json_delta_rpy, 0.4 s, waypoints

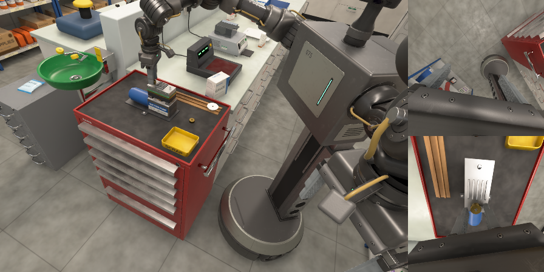R 648 -272 1048, 0 0 -100, 36 93 0, 34. L 420 478 1256, 0 0 -100, 0 -100 0, 110. Camera 664 564 1576, -22 -66 -72, -97 21 10

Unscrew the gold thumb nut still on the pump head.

{"right": {"position": {"x": 0.2, "y": 0.1, "z": -0.2}, "rotation": {"roll": 0.0, "pitch": 0.0, "yaw": 0.1}, "grip": 0.00}, "left": {"position": {"x": 0.0, "y": 0.1, "z": 0.0}}}
